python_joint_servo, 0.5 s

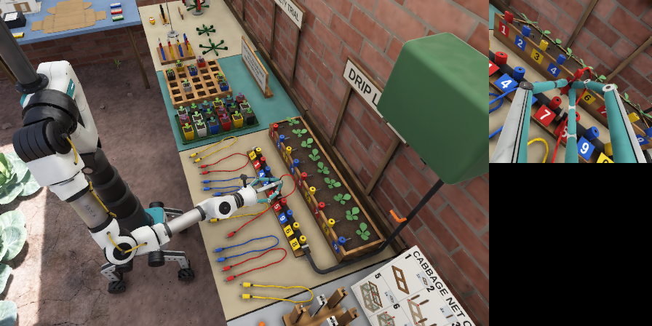R joints 14 30 -35 84 -15 -4 134, 729 -163 114, 89 39 -23, 41 -91 6, 7, tips 0 -14 199, 5 6 197, -5 7 197. Torso joints 426. Base. Camera 469 -840 1156, 10 61 -79, 98 -18 -1
arm.servo_j([0.236, 0.519, -0.612, 1.467, -0.256, -0.078, 2.338])
arm.gripper.move(0.007)
arm.move_thumb(0.000, -0.014, 0.199)
arm.move_index(0.005, 0.006, 0.197)
arm.move_middle(-0.005, 0.007, 0.197)
torso.move(0.426)
base.move(0.000, 0.000, 0.000)

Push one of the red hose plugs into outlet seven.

arm.servo_j([0.247, 0.530, -0.647, 1.446, -0.250, -0.101, 2.329])
arm.gripper.move(0.010)
arm.move_thumb(0.000, 0.006, 0.192)
arm.move_index(-0.013, -0.007, 0.188)
arm.move_middle(0.012, -0.007, 0.189)
